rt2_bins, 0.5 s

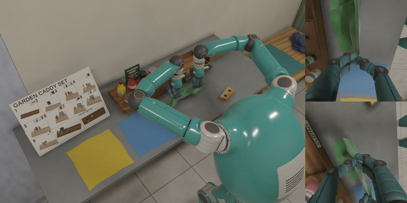R 461 -57 937, 0 0 -100, -97 24 0, 0, tips 0 -6 146, 12 5 147, -12 5 146. L 464 93 940, 1 0 -100, -100 0 -1, 0, tips 0 6 145, 12 -3 148, -12 -3 146. Base. Camera -344 795 2074, 55 -38 -74, -57 -82 0

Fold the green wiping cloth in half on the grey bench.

0 96 128 101 128 128 128 255 128 128 128 128 128 128 128 128 128 97 128 101 128 128 128 255 128 128 128 128 128 128 128 128 128 128 128 128
